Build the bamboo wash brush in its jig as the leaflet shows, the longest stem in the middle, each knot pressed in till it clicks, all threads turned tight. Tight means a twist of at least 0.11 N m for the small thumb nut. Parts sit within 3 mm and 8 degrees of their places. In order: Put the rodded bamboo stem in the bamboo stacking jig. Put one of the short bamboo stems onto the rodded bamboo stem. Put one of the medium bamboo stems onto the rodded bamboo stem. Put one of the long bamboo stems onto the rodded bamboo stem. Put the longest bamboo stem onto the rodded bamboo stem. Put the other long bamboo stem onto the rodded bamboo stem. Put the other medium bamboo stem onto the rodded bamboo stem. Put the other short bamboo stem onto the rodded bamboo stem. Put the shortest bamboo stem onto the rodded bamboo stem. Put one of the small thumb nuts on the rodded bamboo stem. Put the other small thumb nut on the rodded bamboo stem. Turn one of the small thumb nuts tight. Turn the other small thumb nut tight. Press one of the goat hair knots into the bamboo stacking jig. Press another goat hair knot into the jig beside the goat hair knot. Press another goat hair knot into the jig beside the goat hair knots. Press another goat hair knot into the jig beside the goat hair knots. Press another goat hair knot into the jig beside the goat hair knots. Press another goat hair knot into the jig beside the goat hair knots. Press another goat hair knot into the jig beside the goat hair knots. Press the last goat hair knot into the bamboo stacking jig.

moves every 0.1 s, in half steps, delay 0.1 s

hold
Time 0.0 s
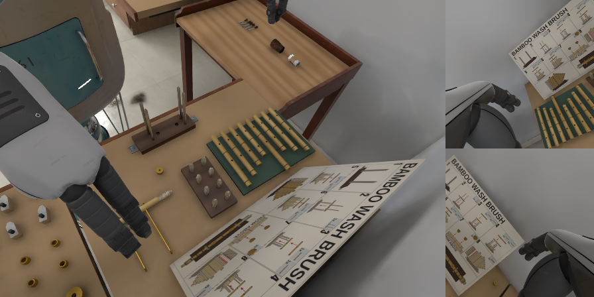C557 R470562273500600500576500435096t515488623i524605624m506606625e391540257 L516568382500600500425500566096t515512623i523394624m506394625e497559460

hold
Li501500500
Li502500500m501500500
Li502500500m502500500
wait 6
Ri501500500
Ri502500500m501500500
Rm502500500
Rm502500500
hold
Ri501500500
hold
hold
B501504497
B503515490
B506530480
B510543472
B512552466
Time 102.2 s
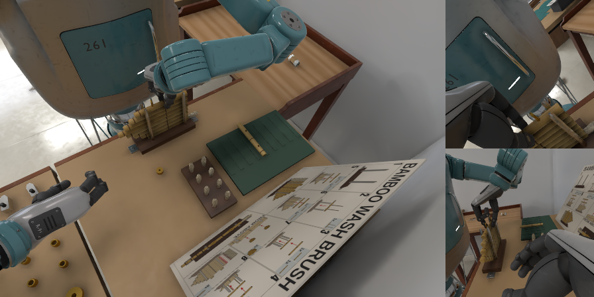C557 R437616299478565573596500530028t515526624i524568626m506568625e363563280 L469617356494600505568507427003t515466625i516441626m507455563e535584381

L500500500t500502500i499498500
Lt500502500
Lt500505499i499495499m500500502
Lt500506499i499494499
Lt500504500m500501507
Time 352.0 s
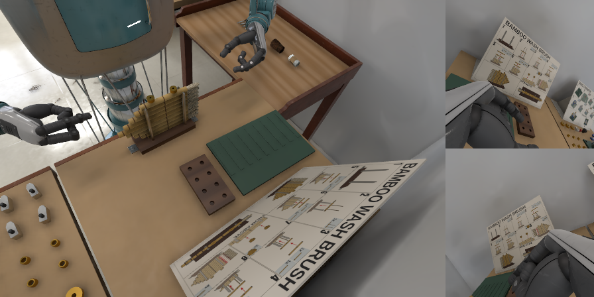C557 R434606330582524552556490417000t521544580i518547624m506543575e317580350 L510606384421521442438483577024t515480624i516426626m507457574e535550487

done
